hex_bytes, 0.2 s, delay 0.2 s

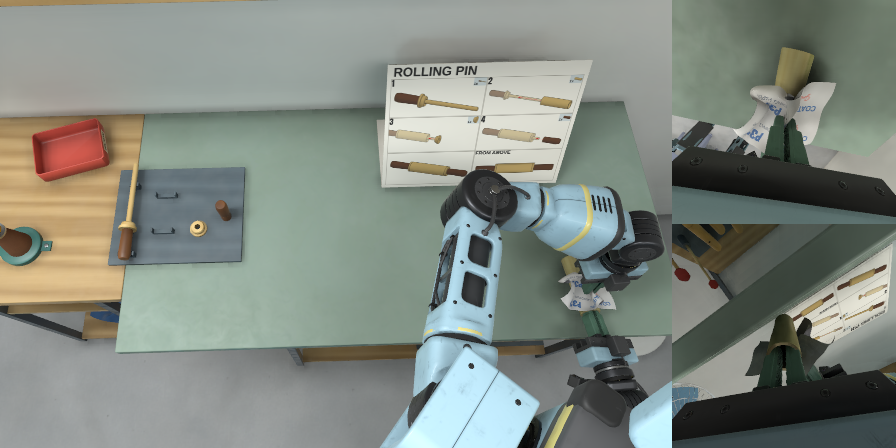R 537 1056 229, -8 18 98, -94 -34 -2, 7. L 535 1030 267, 3 98 -18, 100 -1 8, 3. Base. Camera 1097, 0 93 37, 100 0 0

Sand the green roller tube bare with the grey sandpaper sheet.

8057FA8028028157E2CCC7CE807805800800800F18800800800
